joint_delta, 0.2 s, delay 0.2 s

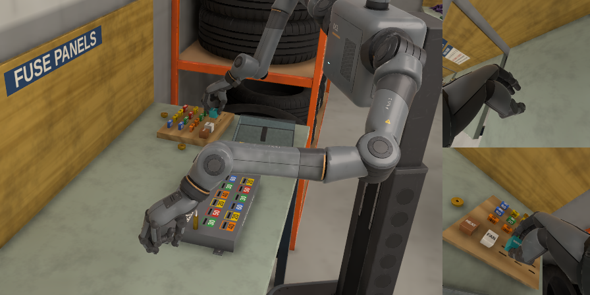R joints 47 103 -109 119 -6 -36 130, 407 -449 88, 0 0 -100, 88 -48 0, 23, tips 16 28 123, 25 68 124, 6 68 124, -13 40 60. L joints 27 52 -24 80 40 -58 29, 668 436 168, -1 1 -100, -98 -17 1, 30, tips 17 -24 124, 26 -70 125, 6 -70 124, -13 -40 67. Torso joints 802. Base. Camera 739 1327 872, -18 -87 -46, -98 18 5

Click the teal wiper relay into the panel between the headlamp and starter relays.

R552512540624636391385485t505538481i498480493m500479491r500501497 L502499499497500500500501t500500500i500500500m500500500r500500500 B500500500
